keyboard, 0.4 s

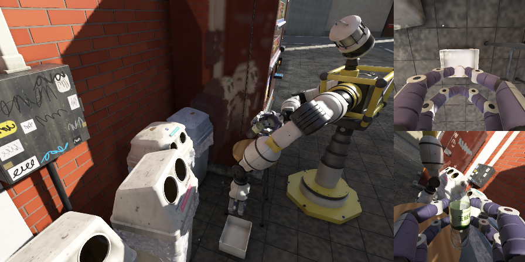R 432 710 1325, -82 4 -58, -48 -59 65, 52, tips 30 -38 234, 29 40 234, -29 39 234, -29 -37 234. L 255 1112 961, 2 100 1, 42 -2 91, 24, tips 30 25 234, 29 -25 233, -29 -11 230, -29 9 230. Camera 1440, -1 48 87, 100 1 0

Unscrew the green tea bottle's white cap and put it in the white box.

R> d1 r7 w5 i12 q1 j8 x15 L> a1 f108 s3 q1 x15
